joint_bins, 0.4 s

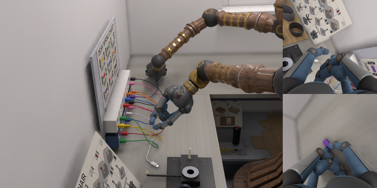R joints 39 89 -118 83 53 -90 -50, 797 -475 11, 18 -71 -68, -16 66 -74, 0, tips 0 27 137, 13 -6 177, 0 -26 93, -13 -5 177. L joints 71 108 -98 136 45 -79 -74, 672 413 244, 68 38 -63, 55 31 77, 0, tips 0 -27 137, 17 0 179, 0 26 93, -17 0 179. Torso joints 190. Base. Camera 508 1443 962, 17 -86 -49, -98 -17 -6

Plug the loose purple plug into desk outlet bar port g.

129 128 128 129 128 128 128 0 128 128 128 128 128 128 128 128 128 128 128 128 128 128 128 128 128 128 128 0 128 128 128 128 128 128 128 128 128 128 128 128 128 128 128 128
